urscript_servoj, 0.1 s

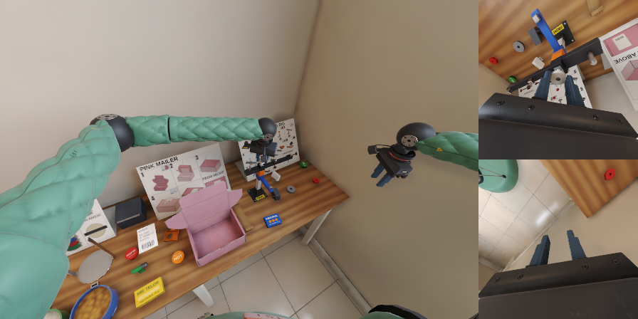R joints 76 92 -89 119 -96 78 -53, 550 -588 328, 0 2 -100, 99 -14 0, 34. L joints 81 15 -96 98 68 -78 64, 738 -161 284, 21 -7 -98, 37 93 1, 28. Torso joints 860. Base. Camera 146 -13 863, 72 -5 -69, -7 -100 0
servoj([1.3297, 1.5980, -1.5528, 2.0813, -1.6693, 1.3618, -0.9337]) # right
rq_move(175) # right
servoj([1.4078, 0.2606, -1.6709, 1.7026, 1.1831, -1.3613, 1.1198]) # left
rq_move(190) # left
set_torso([0.860])
set_base([0.000, 0.000, 0.0000])

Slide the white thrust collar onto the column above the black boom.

servoj([1.4028, 0.2616, -1.6733, 1.7004, 1.1779, -1.3574, 1.1185]) # left
rq_move(255) # left
set_base([0.000, 0.000, -0.0001])
